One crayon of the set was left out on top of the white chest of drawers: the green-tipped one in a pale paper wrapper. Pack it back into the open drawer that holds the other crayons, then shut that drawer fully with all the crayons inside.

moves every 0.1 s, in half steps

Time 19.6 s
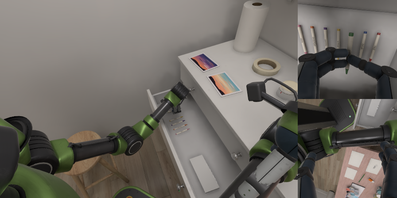C548 R536576270480597486580525554126t500425646i512574647m488574647e574610297 L512710406496600494472505596000t500509629i512493631m488493631e454667337

L496522502
L495542504
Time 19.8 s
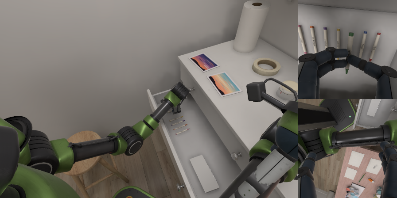C548 R537576270480597486580525554126t500425646i512574647m488574647e574610297 L512711407496600494472505596000t500509629i512493631m488493631e454667337

L492560504
L495564504501498498500
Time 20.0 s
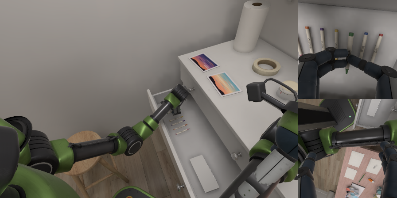C548 R537576270480597486580525554126t500425646i512574647m488574647e574610297 L511715407496600493472505596000t500509629i512493631m488493631e454668337

L496554502
L497538500t500489493i500510494m500510494
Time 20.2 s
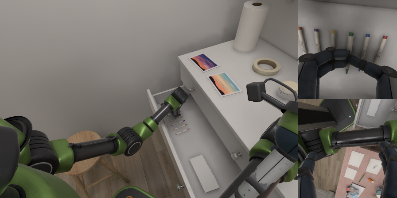C548 R537576270480597486580525554126t500425646i512574647m488574647e574610297 L511720407496600493472505596000t500509629i512493631m488493631e453668337

L497520500t500496498i500504498m500504498
Lt500501500i500499500m500499500
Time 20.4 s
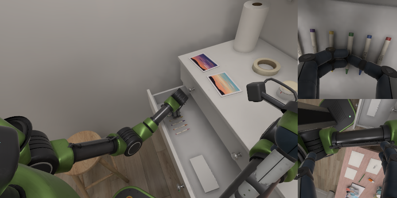C548 R537576270480597486580525554126t500425646i512574647m488574647e574610297 L511723407496600494472505596000t500509629i512493631m488493631e453668337

Lt500502500i500498500m500498500
Lt500504500i500496500m500496500
